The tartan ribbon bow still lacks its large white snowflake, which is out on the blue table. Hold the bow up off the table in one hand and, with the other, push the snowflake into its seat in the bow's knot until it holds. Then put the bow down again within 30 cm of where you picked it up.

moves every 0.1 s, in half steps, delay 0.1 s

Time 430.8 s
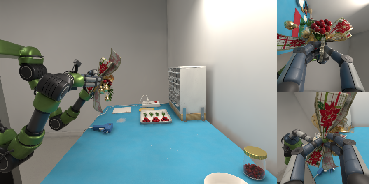C510 R449513429562508578573532439003t500491642i512516647m488507644e371578387 L444514441541501409508400503001t500508644i512491646m488491646e356588502

hold
hold
hold
hold
hold
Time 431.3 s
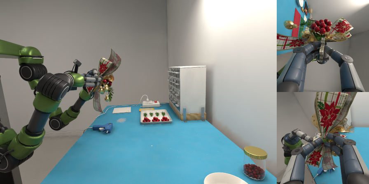C510 R449513429562508578573532439003t500491642i512516647m488507644e371578387 L444514441541501409508400503001t500508644i512491646m488491646e356588502

hold
hold
hold
hold
hold
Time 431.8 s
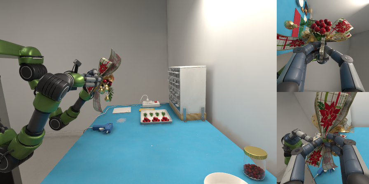C510 R449513429562508578573532439003t500491642i512516647m488507644e371578387 L444514441541501409508400503001t500508644i512491646m488491646e356588502

hold
hold
hold
hold
hold
